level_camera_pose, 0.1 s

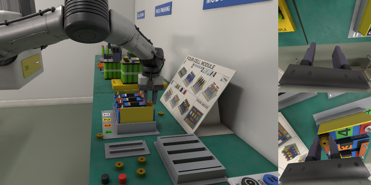R 48 281 746, 0 100 1, -99 0 -11, 23. L -116 175 1097, 0 100 0, -6 0 -100, 46. Base. Camera 1164, 1 32 95, 100 -2 0
R512570437500600501401500489023 L471544524500600500494500400046 B500500500

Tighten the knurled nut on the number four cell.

R512570436500600501400500500033
